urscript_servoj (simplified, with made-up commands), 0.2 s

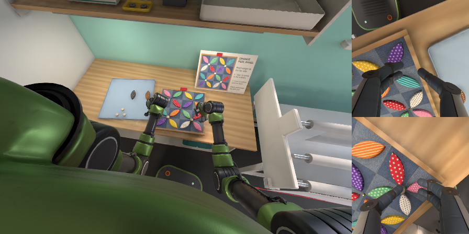R joints -23 11 90 21 -66 147, 540 15 81, 0 1 -100, -59 -81 -1, 29, tips 0 -24 145, 12 23 146, -12 23 147. L joints 4 -4 107 -37 -89 -112, 455 312 82, 1 -1 -100, 24 97 -1, 29, tips 0 24 145, 12 -22 146, -12 -23 147. Torso joints 695. Base. Camera 92 23 882, 43 16 -89, 35 -94 0
right: servoj([-0.4021, 0.1927, 1.5699, 0.3702, -1.1564, 2.5609])
right: rq_move(196)
right: set_thumb([0.000, -0.024, 0.145])
right: set_index([0.012, 0.023, 0.146])
right: set_middle([-0.012, 0.023, 0.147])
left: servoj([0.0674, -0.0623, 1.8750, -0.6515, -1.5590, -1.9554])
left: rq_move(196)
left: set_thumb([0.000, 0.024, 0.145])
left: set_index([0.012, -0.022, 0.146])
left: set_middle([-0.012, -0.023, 0.147])
set_torso([0.695])
set_base([0.000, 0.000, 0.0000])

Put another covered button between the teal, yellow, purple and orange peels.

right: servoj([-0.3535, 0.2105, 1.5510, 0.3730, -1.1577, 2.5556])
right: rq_move(195)
right: set_index([0.012, 0.022, 0.146])
right: set_middle([-0.012, 0.022, 0.147])
left: servoj([0.2524, -0.0333, 1.8472, -0.6731, -1.5958, -1.9135])
left: rq_move(195)
set_base([0.000, 0.000, -0.0003])
